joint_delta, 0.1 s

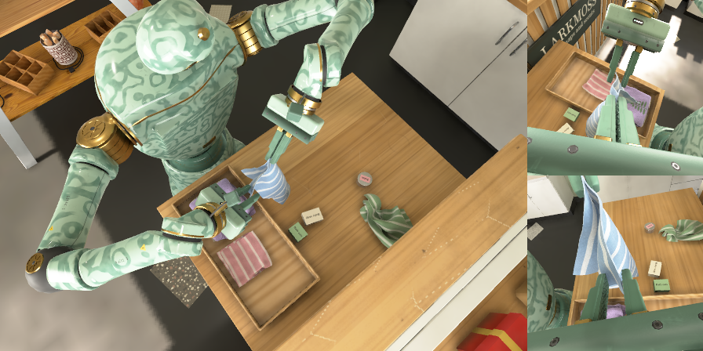R joints 119 54 -81 113 -68 70 -52, 475 -83 318, -1 79 -62, 100 2 0, 19. L joints 143 36 -92 105 -66 67 -30, 469 -3 397, 10 -69 -71, -99 -14 0, 2. Torso joints 179. Base. Camera 648 -203 1011, -25 24 -94, 71 71 -1

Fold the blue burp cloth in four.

R500500500501500500501500 L500500500500500500501498 B500500500
